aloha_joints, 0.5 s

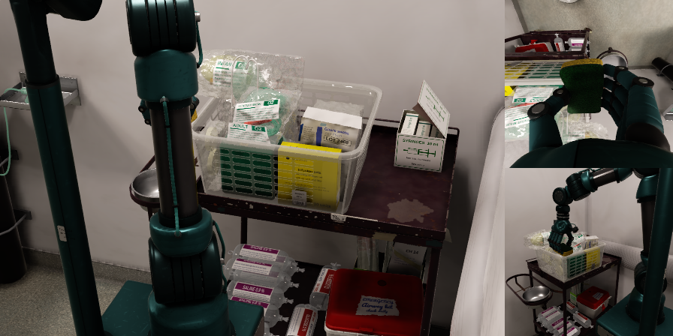R joints -28 2 113 7 59 -68, 405 179 1081, 13 0 -99, 0 100 0, 43, tips 0 -34 144, 35 27 147, 12 27 147, -12 27 146, -35 27 147. Camera -924 -443 1822, 81 27 -52, 30 -95 -2
[-0.493, 0.035, 1.967, 0.117, 1.025, -1.179, 0.34, 0.000, -0.034, 0.144, 0.035, 0.027, 0.147, 0.012, 0.027, 0.147, -0.012, 0.027, 0.146, -0.035, 0.027, 0.147]

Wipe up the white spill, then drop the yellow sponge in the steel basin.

[-0.551, 0.305, 1.766, 0.063, 1.006, -1.070, 0.23, 0.000, -0.028, 0.144, 0.035, 0.024, 0.146, 0.012, 0.024, 0.146, -0.012, 0.025, 0.146, -0.035, 0.024, 0.146]
